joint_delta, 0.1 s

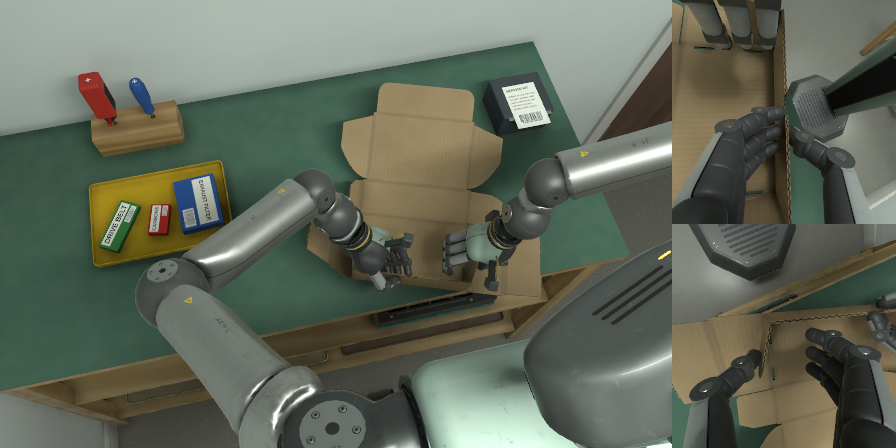R joints 87 37 -121 120 -48 -20 92, 397 -103 893, 7 21 -97, 28 93 23, 50, tips 0 -35 145, 23 33 147, 0 33 147, -23 33 147. L joints 61 35 -88 95 -64 7 121, 403 41 883, -30 -47 -83, -90 42 9, 0, tips 0 8 142, 23 -8 145, 0 -9 145, -23 -9 145. Torso joints 845. Base. Camera 48 245 2004, 40 -9 -91, -22 -98 0

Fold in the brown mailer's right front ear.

R484521521490529501537499t500502500i500500500m500500500r500500500 L500498499497498502499500t500482489i500509496m500507497r500509497 B500500500
